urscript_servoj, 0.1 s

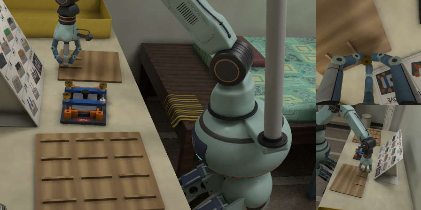R joints 36 33 79 7 58 -64, 454 -336 49, 0 -1 -100, 91 42 0, 20, tips 0 -20 146, 12 7 144, -17 12 146. Torso joints 152. Base. Camera 607 1414 837, -25 -85 -47, -97 23 11
servoj([0.6254, 0.5735, 1.3874, 0.1271, 1.0162, -1.1196])
rq_move(219)
set_thumb([0.000, -0.020, 0.146])
set_index([0.012, 0.007, 0.144])
set_middle([-0.017, 0.012, 0.146])
set_torso([0.152])
set_base([0.000, 0.000, 0.0000])

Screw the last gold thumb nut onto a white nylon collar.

servoj([0.6006, 0.4875, 1.4605, 0.1228, 1.0253, -1.2845])
rq_move(246)
set_thumb([0.000, -0.014, 0.144])
set_index([0.011, 0.007, 0.144])
set_middle([-0.012, 0.005, 0.143])
